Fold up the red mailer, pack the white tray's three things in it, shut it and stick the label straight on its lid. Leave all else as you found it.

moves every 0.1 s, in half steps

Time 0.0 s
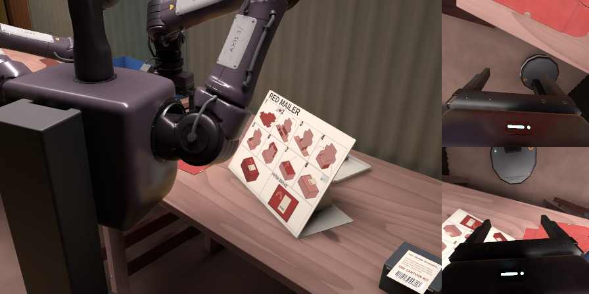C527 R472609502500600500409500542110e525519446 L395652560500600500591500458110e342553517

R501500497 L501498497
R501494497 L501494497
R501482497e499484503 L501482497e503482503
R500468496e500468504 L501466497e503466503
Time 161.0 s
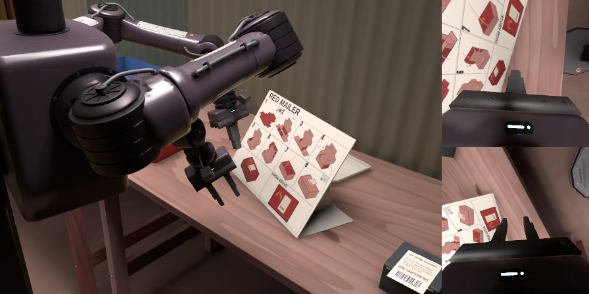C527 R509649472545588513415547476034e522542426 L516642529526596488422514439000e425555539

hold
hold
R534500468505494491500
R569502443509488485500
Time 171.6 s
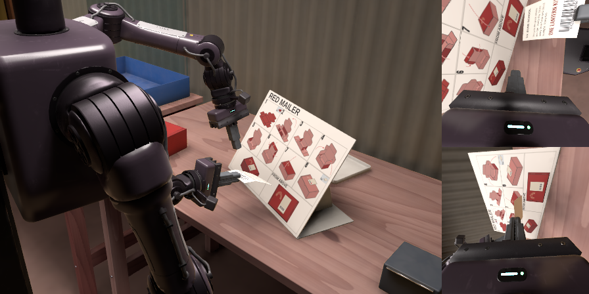C527 R515643490576521561483598487000e486631379 L516642529527596488422514439000e425555539

hold
hold
B500504501
B501510503
B501518505
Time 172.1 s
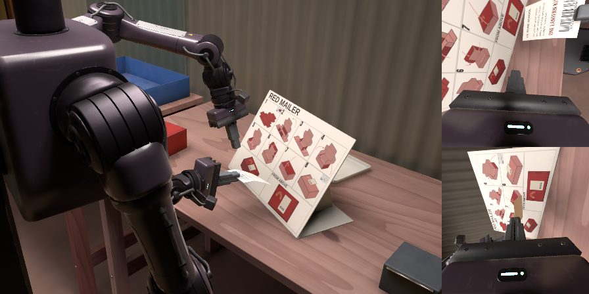C527 R514643491576521561483598487000e485631380 L515642530526596488422514439000e424555541

B500525507
B500532509
B501537511
B501543512
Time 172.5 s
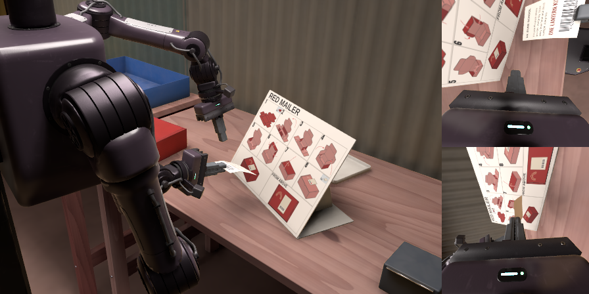C527 R504643505575521563484598487000e479631393 L504642544527596489424514437000e413555552

B501547513
B501552514
B501555515
B500558516
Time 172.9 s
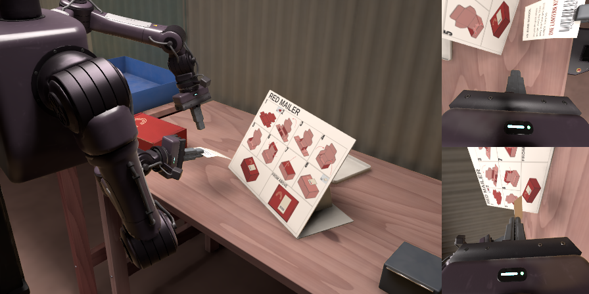C527 R487643527572521566484598486000e466631414 L485642566527596490426514434000e394555570

B500559517
B501560517
B501560517
B500559516
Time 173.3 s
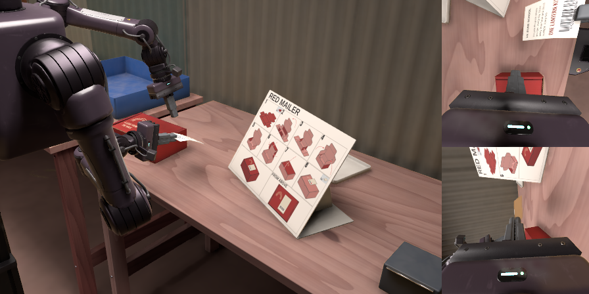C527 R465643553568521570485598485000e451631438 L461642591528596491430514430000e370555590

B500557516
B501554515
B501551514
B501547513
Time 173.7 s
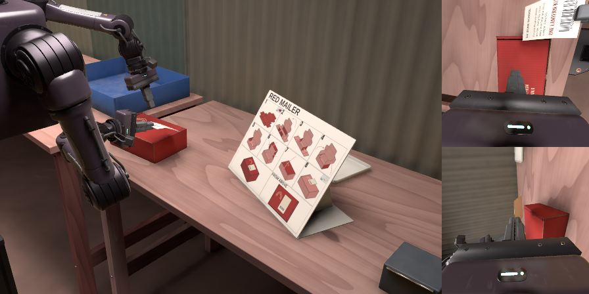C527 R444643574565521573486598484000e436631459 L438642612528596492433514427000e348555607

B501542512
B501536511
B500530509
B500524507
